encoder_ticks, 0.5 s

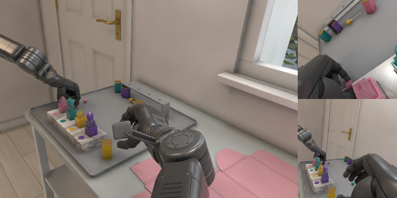R joints 57 78 -54 114 147 -38 -40, 431 -184 158, -9 71 -70, 66 57 50, 36, tips 15 21 124, 21 72 125, 4 72 125, -12 73 122, -28 75 109. L joints 105 60 -113 120 46 -59 76, 500 241 19, 0 1 -100, -100 1 0, 8, tips 15 -32 124, 15 -67 126, 6 -43 74, -10 -40 67, -21 -39 59. Torso joints 183. Base. Camera 149 -551 472, 62 65 -44, 74 -68 5
2698,2934,1438,3350,3726,1612,1591,36,15,21,124,21,72,125,4,72,125,-12,73,122,-28,75,109,3242,2732,766,3417,2566,1374,2910,8,15,-32,124,15,-67,126,6,-43,74,-10,-40,67,-21,-39,59,183,0,0,2048

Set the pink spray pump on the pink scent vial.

2699,2934,1438,3350,3725,1612,1591,37,15,21,125,21,72,126,4,72,125,-12,73,122,-27,75,109,3242,2732,766,3417,2566,1374,2910,0,17,-48,119,18,-49,120,6,-43,71,-10,-40,64,-21,-39,56,183,0,0,2048
